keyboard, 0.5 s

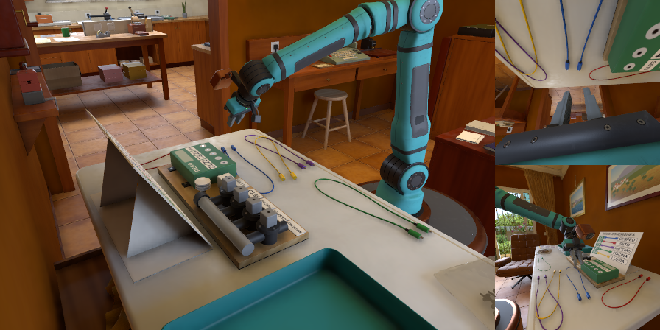R -50 417 1152, -33 79 52, -76 10 -64, 24. Camera 558, 0 46 89, 100 1 0

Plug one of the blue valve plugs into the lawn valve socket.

> a21 f56 w16 i3 e11 j7
